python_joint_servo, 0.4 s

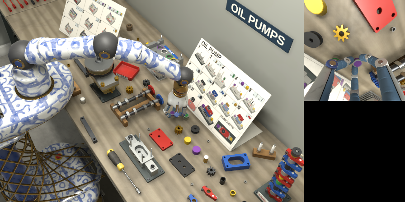R joints 43 70 12 56 -9 60 -143, 540 -341 42, -4 11 -99, -34 94 11, 19, tips 0 -10 146, 19 12 148, -18 11 148. Torso joints 583. Base. Camera -96 -1113 1236, 37 55 -74, 84 -55 1
arm.servo_j([0.743, 1.215, 0.212, 0.982, -0.158, 1.054, -2.488])
arm.gripper.move(0.019)
arm.move_thumb(0.000, -0.010, 0.146)
arm.move_index(0.019, 0.012, 0.148)
arm.move_middle(-0.018, 0.011, 0.148)
torso.move(0.583)
base.move(0.000, 0.000, 0.000)

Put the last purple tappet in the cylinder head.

arm.servo_j([0.670, 1.096, 0.196, 0.994, -0.105, 1.146, -2.256])
arm.gripper.move(0.004)
arm.move_thumb(0.000, -0.004, 0.144)
arm.move_index(0.008, 0.009, 0.144)
arm.move_middle(-0.006, 0.007, 0.143)
